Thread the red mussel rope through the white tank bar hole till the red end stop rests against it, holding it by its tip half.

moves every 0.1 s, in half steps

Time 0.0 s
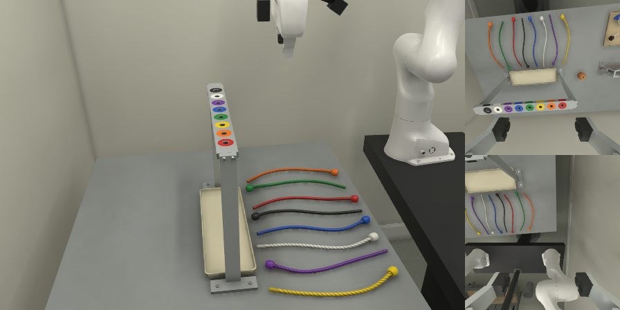C529 R539543559500600500498500600080e651520581 L523556456500600500502500400080e632521409

L500500500500500500460
L500506504500500500460
L501516510500498500460
L501534522500496500460
L498554536500494500476
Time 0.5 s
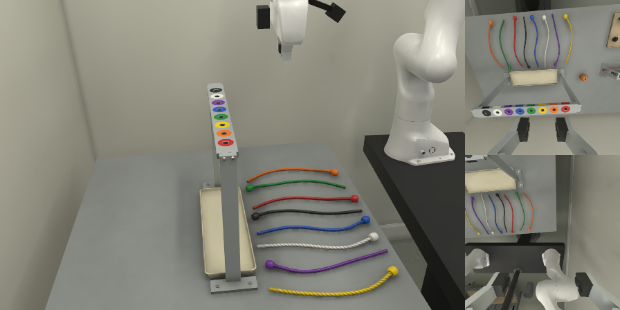C529 R539543559500600500498500600080e651520581 L524562460500600500504500400026e632521409

L500572546500492500500
L500582550500492500500
L500586552500492500500
L498588553500492502500
L500588552500490502500
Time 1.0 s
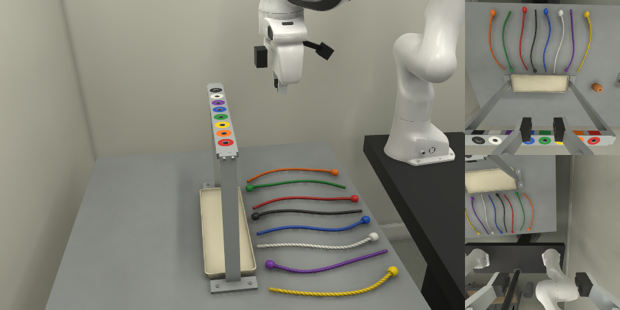C529 R539543559500600500498500600080e651520581 L523585474500600499512499401026e627523413

L500588550500490502500
L500590548500492500500
L500592546502492500500
L499592544502492502500
L499592544500492502500
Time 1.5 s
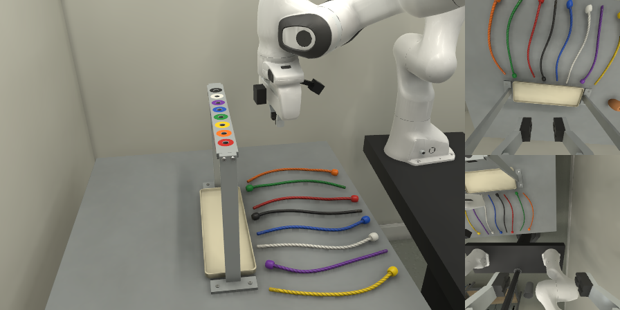C529 R539543559500600500498500600080e651520581 L523610487500600500521500402026e618527418

L501594542500490502500
L501596538500490502500
L500596534502492500500
L498598532502492500500
L499600528500492502500
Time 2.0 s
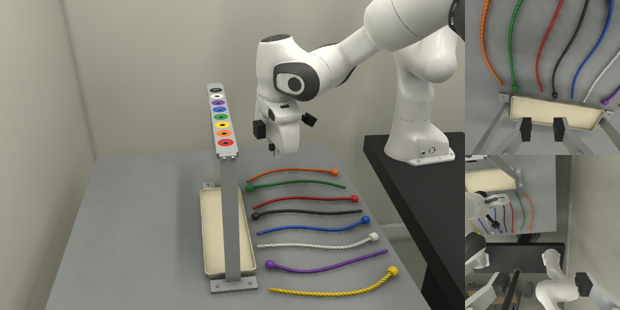C529 R539543559500600500498500600080e651520581 L523637497501600500530500405026e606534426

L499600522500490502500
L500594516500492502500
L499588508500492502500
L498566504
L498544500502496500500
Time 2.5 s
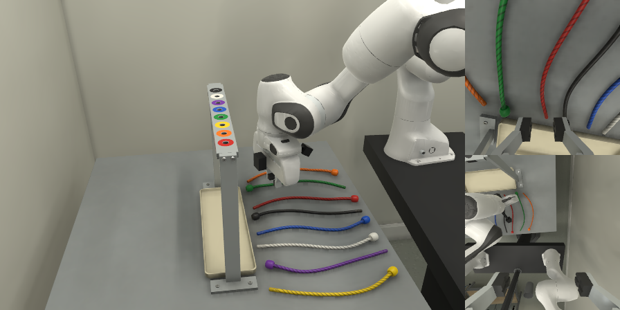C529 R538543559500600500498500600080e651520581 L523660500500600500537500407026e597544434

L498520500
L500508498
hold
L500500500
hold
L500508500
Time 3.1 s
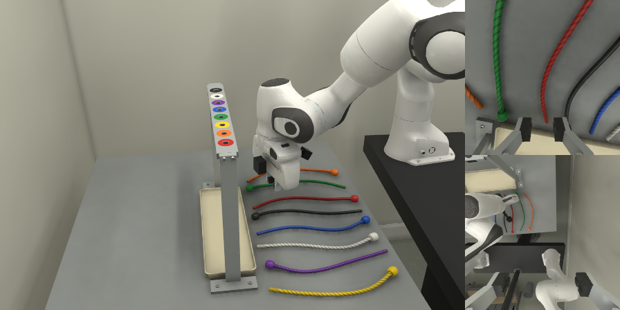C529 R539543559500600500498500600080e651520581 L523662500500600500538500407026e596545434

L500522500
L500534500
L498540500
L500538500
L500530500
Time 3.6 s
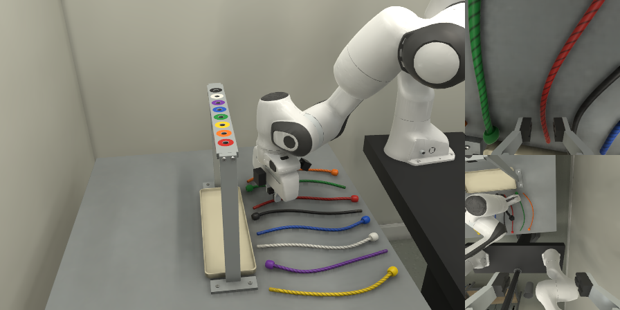C529 R538543559500600500498500600080e651520581 L523671500501600500538500407026e593550436

L500520498
L500514498
L500510500
hold
L500502500
L500500500500500500474
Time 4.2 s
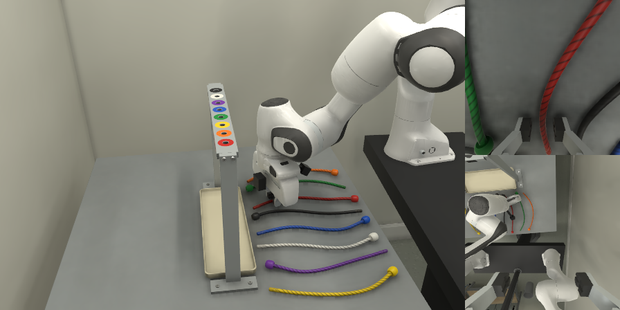C529 R539543559500600500498500600080e651520581 L523674500500600500538500407026e592552437

hold
L500500500
hold
hold
hold
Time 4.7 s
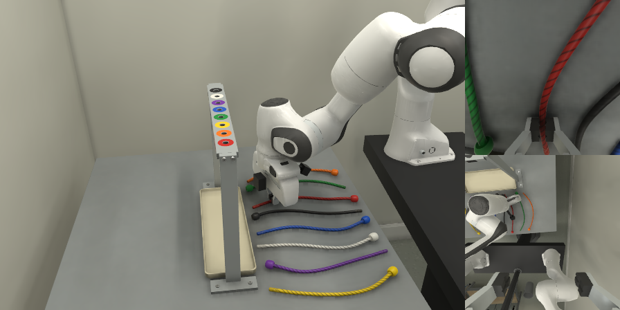C529 R539543559500600500498500600080e651520581 L523674500500600500538500407006e592552437

hold
hold
L500492500
L502484498
L503468496
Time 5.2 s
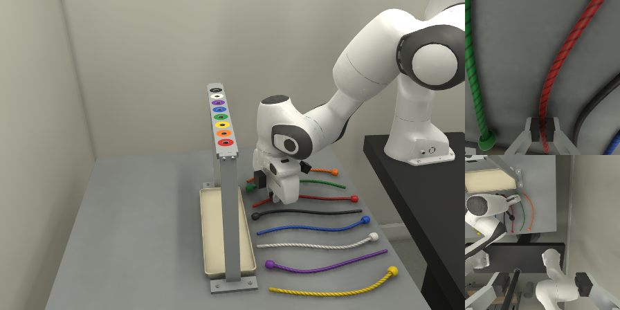C529 R539543559500600500498500600080e651520581 L524672500500600500538500407006e592550437

L507454493
L511432489
L516420484498500500500
L516408482
L518402484
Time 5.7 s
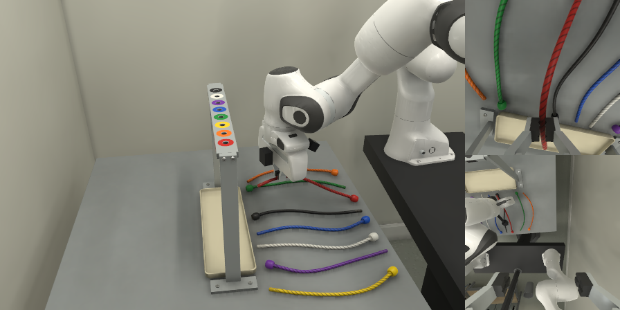C529 R539543559500600500498500600080e651520581 L527653497499600500538500407006e602539430

L516400484
L515400488
L509398493500502498500
L505398495500506498500
L506398499500514496500
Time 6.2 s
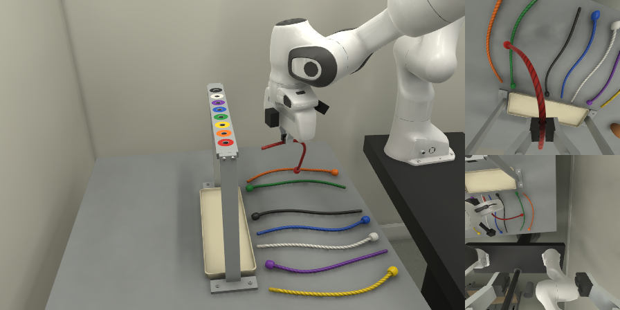C529 R539543559500600500498500600080e651520581 L530622493500600500534500406006e615529422

L513398505501524494500
L527398505501536490500
L542398501502548484500
L557398491501562478500
L570398476497572472500
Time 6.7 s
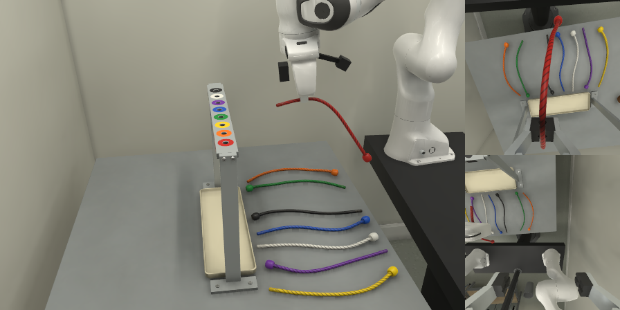C529 R539543559500600500498500600080e651520581 L542594492513599498488500401006e625524417

L577398450490580465500
L576398424483586460500
L556398399475588461500
L530402382467588464500
L493414376460584471500
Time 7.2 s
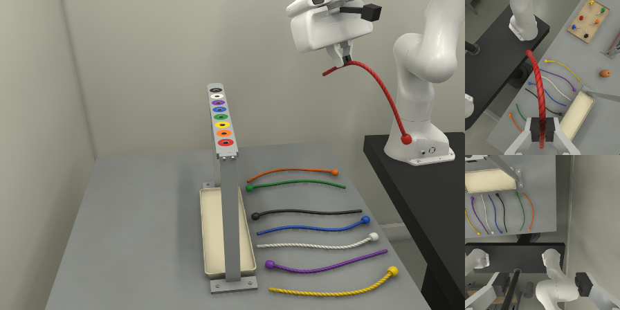C529 R539543559500600500498500600080e651520581 L556567467528587460418500443006e631522415

L461428380455584477500
L425444394452586486500
L393458412451586494500
L364474444450586502500
L348484476453586510500
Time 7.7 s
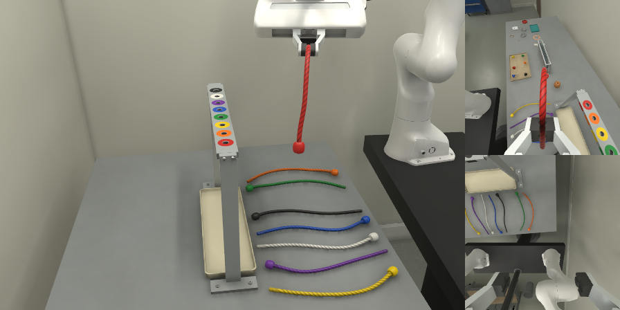C529 R539543559500600500498500600080e651520581 L528555443483558421402500521006e632522415

L351492518458584515500
L361496549466580518500
L379500579474576519500
L397504595482570518500
L420512604490564515500
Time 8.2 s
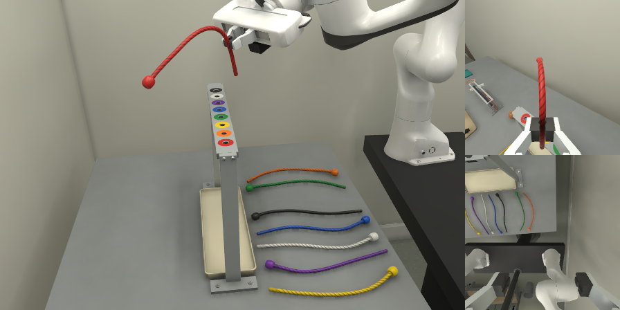C529 R539543559500600500498500600080e651520581 L495554461426532441438500579006e626523416

L438524606493558511500
L458536604497552506500
L471548596500546504500
L482556585500538502500
L487562574500532500500
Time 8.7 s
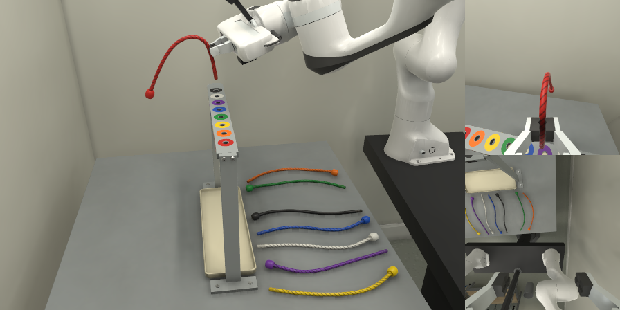C529 R539543559500600500498500600080e651520581 L486566487407527477476500597006e618527419

L493556561500526500500
L496546547500520500500
L498530531500514500500
L498520518500510500500
L501508508
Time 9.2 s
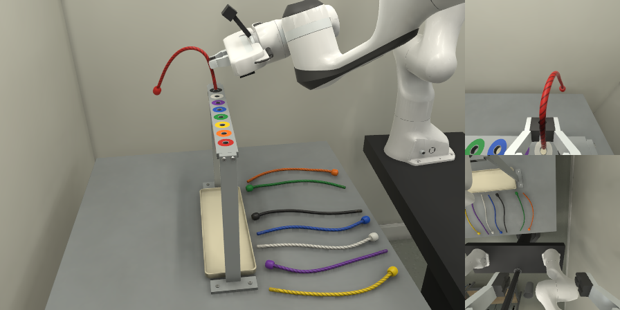C529 R539543559500600500498500600080e651520581 L485575497404527490490500599006e613530422

L500504502
hold
hold
L498504500
L500506500
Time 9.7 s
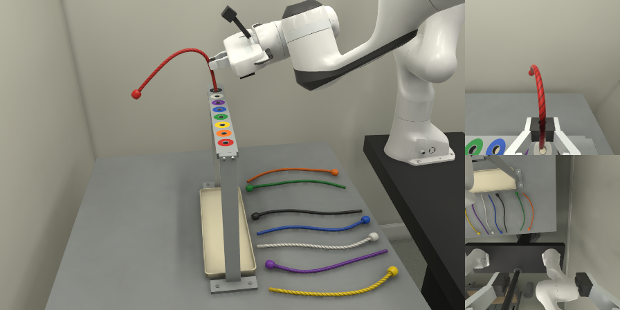C529 R539543559500600500498500600080e651520581 L485575497404527490490500599006e612530422

L500512500
L502516502
L502522502
L502522500
L502522500
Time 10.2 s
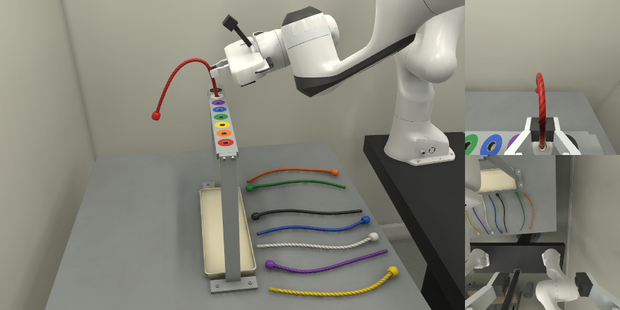C529 R539543559500600500498500600080e651520581 L485580497404527490490500599006e611530423

L502520500
L502516500
L500508500
L500504502
hold
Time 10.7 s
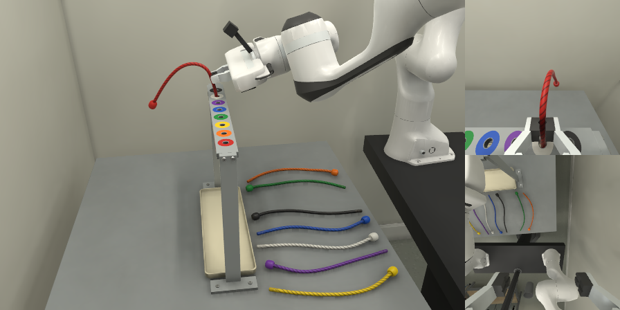C529 R539543559500600500498500600080e651520581 L486583497404527490490500599006e611531423

hold
hold
hold
L502506500500500502500
L504512500498500504500
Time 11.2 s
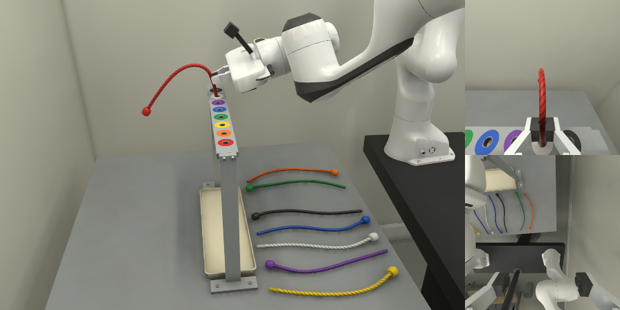C529 R539543559500600500498500600080e651520581 L486584497404526490490500600006e611531423

L508522501499500510500
L510528501500500514500
L510526501497500510500
L506516501499500506526
L504508502500500504500
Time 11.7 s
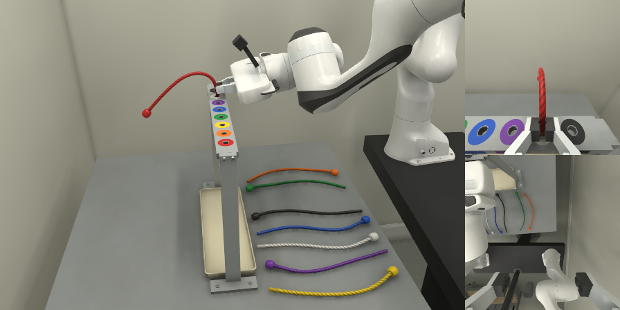C529 R539543559500600500498500600080e651520581 L488590497402518491490500600006e610532425

hold
hold
hold
hold
hold
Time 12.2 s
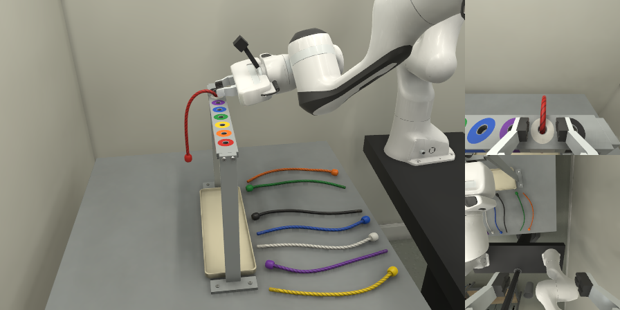C529 R539543559500600500498500600080e651520581 L488590497402517490490500600032e610532425

hold
L504500500
L512500501
L523498503498500502500
L531500504498500504500
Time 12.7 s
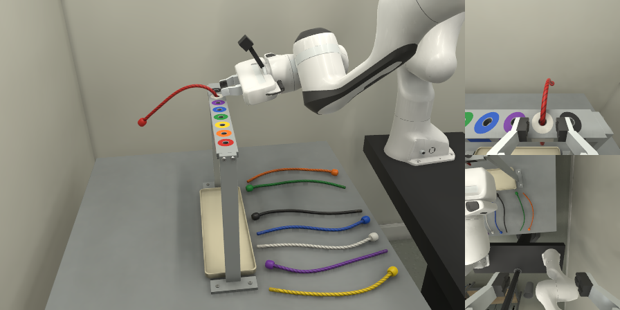C529 R539543559500600500498500600080e651520581 L492590498402516490490500600032e612531425

L535508504501500506500
L532520502501500506500
L520532502498498504500
L506540499498498504500
L498542498498500504500
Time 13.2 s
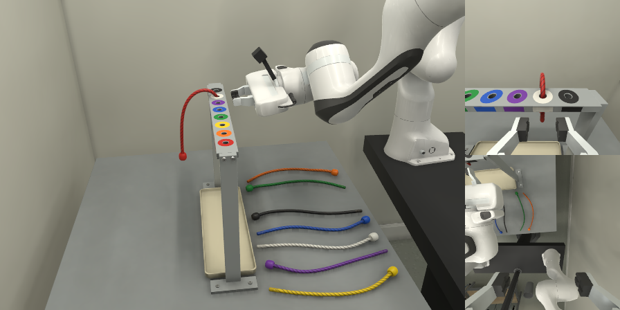C529 R538543559500600500498500600080e651520581 L497598498401511490490500599032e613530426

L496536500499500506500
L498526502
L500514500
L500504498
hold
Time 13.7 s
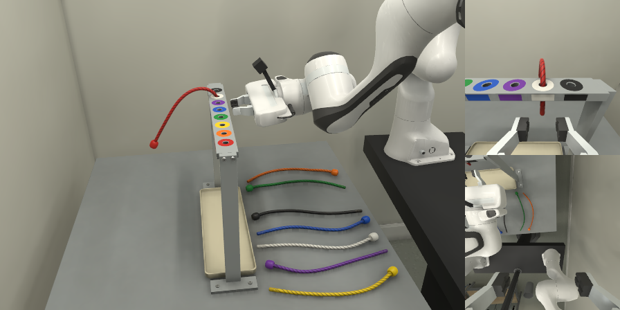C529 R539543559500600500498500600080e651520581 L497603498401509490490500599032e611532428

hold
hold
L496500500
L490500499
L477500497
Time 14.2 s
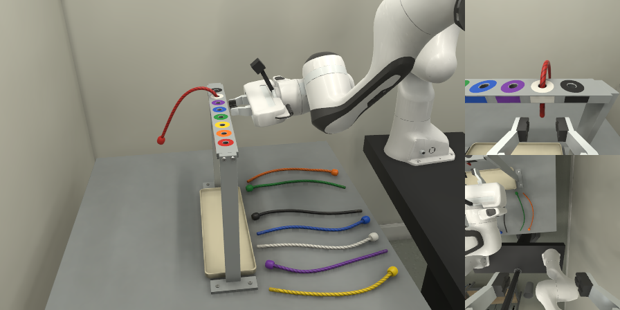C529 R539543559500600500498500600080e651520581 L495603498401509490490500599032e610533428

L469500496
L467502496
L471500497
L478498499
L486500498
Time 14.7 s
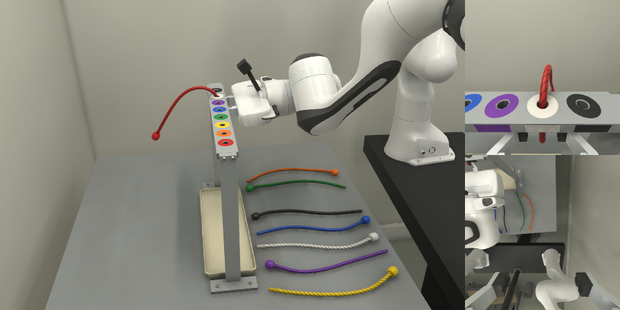C529 R539543559500600500498500600080e651520581 L487603497401509490490500599032e606535429

hold
hold
L500500502500500500468
hold
hold
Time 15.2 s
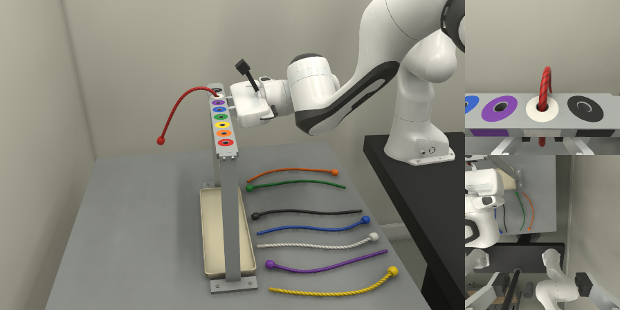C529 R539543559500600500498500600080e651520581 L487603497401509490490500599026e605536429

hold
hold
hold
hold
hold
